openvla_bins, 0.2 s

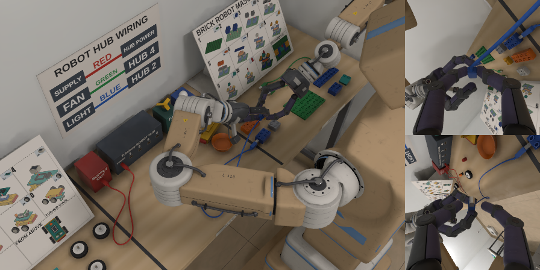R 186 -71 1271, -71 66 23, 69 60 41, 30, tips 0 -24 146, 0 22 147. L 171 -56 1263, 75 3 66, -65 27 71, 8, tips 0 12 145, 0 -12 146. Base. Camera 1152, -1 -62 -78

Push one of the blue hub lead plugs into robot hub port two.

128 128 128 128 128 128 61 128 128 128 128 128 128 128 128 128 128 128 128 0 128 128 128 128 128 128 128 128 128
